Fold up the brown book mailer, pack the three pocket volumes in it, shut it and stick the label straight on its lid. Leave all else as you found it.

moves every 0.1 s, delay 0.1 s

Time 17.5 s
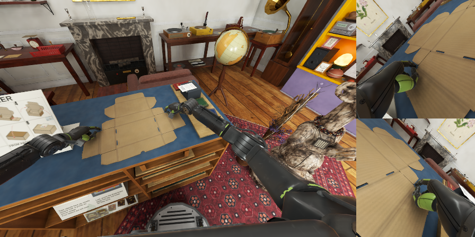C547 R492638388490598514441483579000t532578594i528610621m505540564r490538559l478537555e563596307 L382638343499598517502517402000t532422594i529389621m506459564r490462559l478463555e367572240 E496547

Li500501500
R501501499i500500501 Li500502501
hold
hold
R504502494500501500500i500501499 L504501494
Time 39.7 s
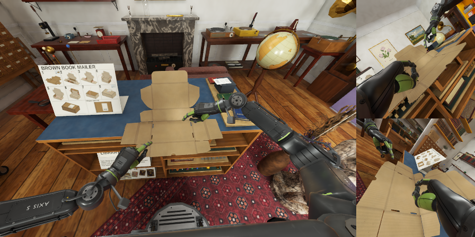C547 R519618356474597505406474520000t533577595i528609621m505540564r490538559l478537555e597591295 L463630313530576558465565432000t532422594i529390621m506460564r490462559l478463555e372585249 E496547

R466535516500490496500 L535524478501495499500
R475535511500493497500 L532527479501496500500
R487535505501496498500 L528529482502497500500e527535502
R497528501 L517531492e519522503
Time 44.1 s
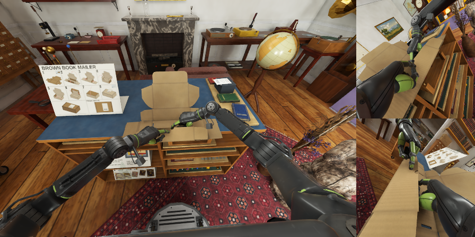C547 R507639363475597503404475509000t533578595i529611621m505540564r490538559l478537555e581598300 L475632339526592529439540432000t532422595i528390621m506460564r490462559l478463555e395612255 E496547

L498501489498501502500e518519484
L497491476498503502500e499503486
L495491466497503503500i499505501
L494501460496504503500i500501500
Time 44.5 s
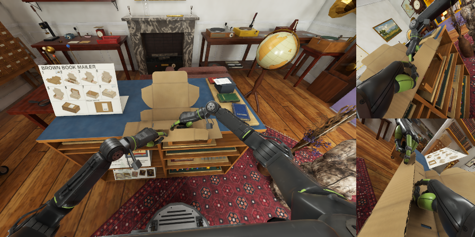C547 R507639363475597503404475509000t533578595i529610621m505540564r490538559l478537555e581598300 L473629330526593527435537433000t532422595i526399624m506460564r490462559l478463555e396615247 E496547

Ri499473505 L482507468496505503500i501495499
L464506484497506504500i502492498
L452504497497507503500i502493498
L449503502497507503500i502496498
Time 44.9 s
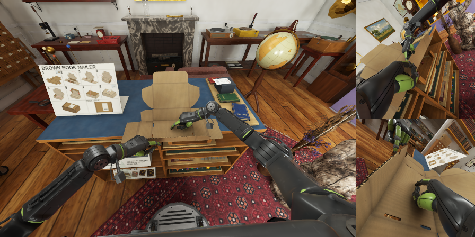C547 R507639363475597503404475508000t533578595i529609622m505540564r490538559l478537555e581598300 L459631321523595521428531438000t532422595i528392622m506460564r490462559l478463555e382602240 E496547

L449502503497507503500i501498499
L450502503497507502500e479465493
Ri498476505 L461499510498506502500
L476495520499505501500
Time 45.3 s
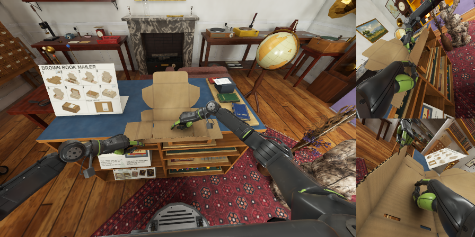C547 R507639363475597502404475508000t533578595i529608622m505540564r490538559l478537555e582598300 L438631324522596515422527444000t532422595i529390621m506460564r490462559l478463555e373588238 E496547

L491492530500505501500
Ri498477505 L502492535500505500500
L513492535500506500500
L522492531500509500500
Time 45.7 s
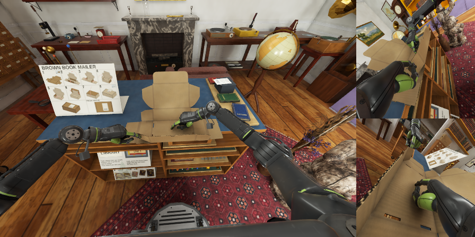C547 R507639363475597502404475508000t533578595i529609622m505540564r490538559l478537555e582598300 L438628337523596513417526451000t532422595i529393622m506460564r490462559l478463555e379594252 E496547

L530494522500513500500i499497499
L535496512500516500500
Ri498477505 L536499500500517500500i500496499
L533502490501515500500
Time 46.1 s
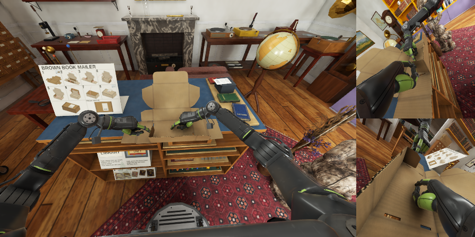C547 R507639363475597502404475508000t533578595i529609622m505540564r490538559l478537555e582598300 L452626343525597507408526470000t532422595i528391622m506460564r490462559l478463555e388598267 E496547

L512499492501506500500i501496499
L485492502500494500500i501497499
L469487502500488500500i501499499
L465487492500487500500
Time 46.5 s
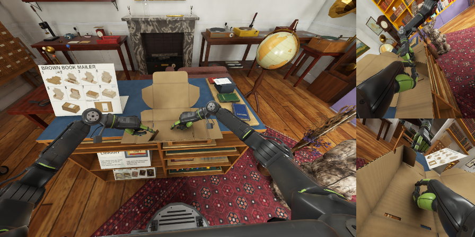C547 R507639362475597502404475508000t533578595i529609622m505540564r490538559l478537555e581598300 L448623342525596509409526468000t532422595i529388621m506460564r490462559l478463555e386597265 E496547

L469488500500489501500i500502500
Ri499478505 L475489521499490502500i500502501
L481491539499491502500
Ri499478504 L484493545499491502500
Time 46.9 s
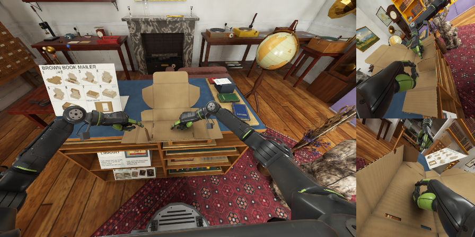C547 R507639363475597502404475508000t533578595i529609622m505540564r490538559l478537555e582598300 L437618349522597512415525454000t532422595i529390621m506460564r490462559l478463555e383593265 E496547

L485493547499492502500
L485493547499492502500
L487496547500493502500
L489502547500494501500
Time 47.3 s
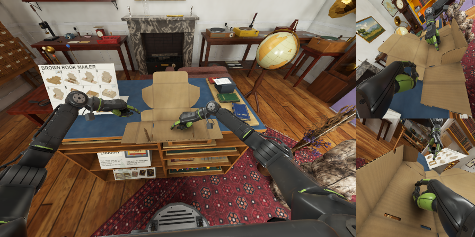C547 R507639363475597502404475508000t533578595i529609621m505540564r490538559l478537555e582598300 L430615369518598512420522444000t532422595i529390622m506460564r490462559l478463555e391590280 E496547

L492511544500496501500
L497520539
L502526527501499501500
Ri498478505 L505527513
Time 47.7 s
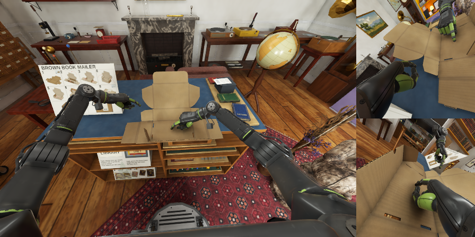C547 R507639362475597502404475508000t533578595i529610621m505540564r490538559l478537555e582598299 L428622385517598511422521441000t532422595i529390622m506460564r490462559l478463555e403585293 E496547

L505527504
L506525500
L507516492501501500500
L508503481500503500500
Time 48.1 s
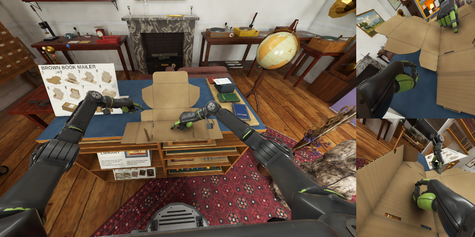C547 R507639362475597502404475508000t533578595i529610621m505540564r490538559l478537555e582598299 L430632385517598512421521442000t532422595i529390622m506460564r490462559l478463555e405589293 E496547

Ri499478506 L507493473500505501500e478508479
L506489470500507501500
L509490468500507500500
L513493468499506500500e488509481
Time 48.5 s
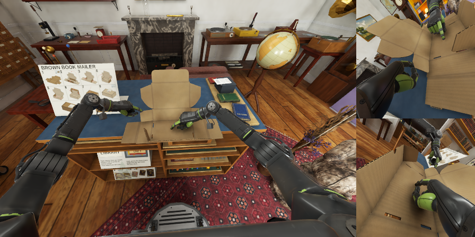C547 R507639362475597502404475508000t533578595i529610622m505540564r490538559l478537555e582598300 L433627373518598512417521448000t532422595i527389621m506460564r490462559l478463555e396592284 E496547

L518495471499504500500
Ri499479505 L523497475i502501500
L528500480499500500500
L531501485499498500500
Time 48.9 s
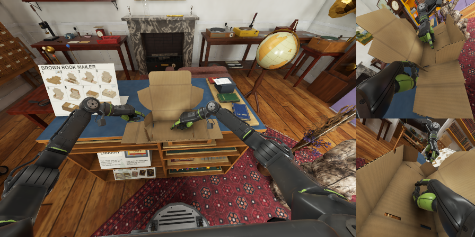C547 R507639362475597502404475508000t533578595i529610622m505540564r490538559l478537555e582598300 L442625363518598511416521450000t532422595i528392622m506460564r490462559l478463555e393597276 E496547

L531503495500497500500i502499499
Ri498479505 L530505507500497500500i502498499
L525506517
L518508523
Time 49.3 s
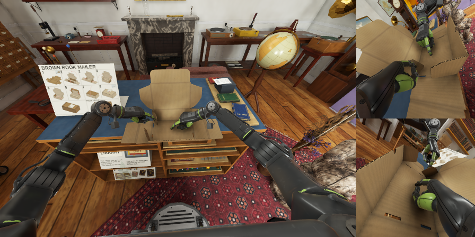C547 R507639363475597502404475508000t533578595i529610622m505540564r490538559l478537555e582598300 L453627364518598511418521447000t532422595i530391621m506460564r490462559l478463555e398599280 E496547

Ri499480504 L511509524i500498499
L506510522
Ri499479504 L504510521i499499500
L503510520
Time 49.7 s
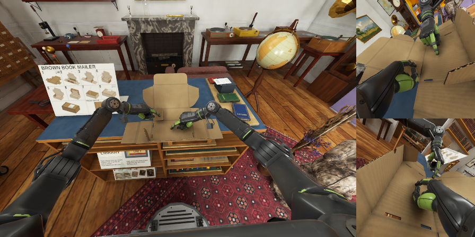C547 R507639362475597502404475508000t533578595i529610621m505540564r490538559l478537555e581598300 L457630374518598511417521447000t532422595i530389621m506460564r490462559l478463555e406598287 E496547

L501501504i498500500
Ri498478505 L497489483
L492482469501498500500
L491481465500496500500i499501501
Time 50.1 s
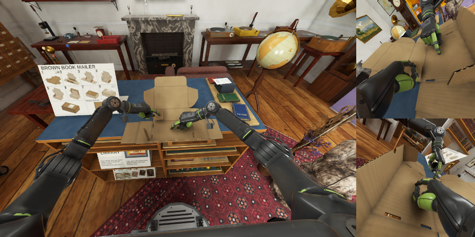C547 R507639362475597502404475508000t533578595i529610621m505540564r490538559l478537555e581598299 L455627370518598512418521447000t532422595i529390621m506460564r490462559l478463555e402598283 E496547

L500484467500496500500i500501501
L513487472500496499500
Ri499477506 L526490477501495498500
L535493480502495497500
